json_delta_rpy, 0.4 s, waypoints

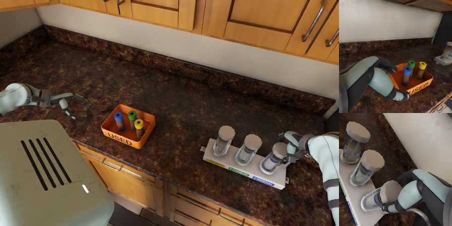R 556 -402 177, -1 -1 -100, 90 43 -1, 50, tips 12 8 105, 18 71 105, 3 71 105. L 374 331 176, -3 -75 -66, -100 4 -1, 56, tips 13 -5 104, 18 -74 105, 3 -73 105. Base. Camera 78 -210 777, 57 29 -77, 46 -89 1

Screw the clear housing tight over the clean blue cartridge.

{"right": {"position": {"x": 1.7, "y": 0.4, "z": -1.0}, "rotation": {"roll": 0.0, "pitch": 0.0, "yaw": -51.9}, "grip": 0.44, "thumb": {"thumb_x": 1.9, "thumb_y": 15.4, "thumb_z": -1.4}, "index": {"index_x": -1.0, "index_y": -11.6, "index_z": -0.9}, "middle": {"middle_x": -0.1, "middle_y": -8.1, "middle_z": -0.9}}, "left": {"position": {"x": 0.7, "y": 0.1, "z": -0.2}, "thumb": {"thumb_x": -0.3, "thumb_y": 0.7, "thumb_z": -0.1}, "index": {"index_x": 0.0, "index_y": -0.2, "index_z": 0.0}, "middle": {"middle_x": 0.1, "middle_y": -0.2, "middle_z": -0.2}}}
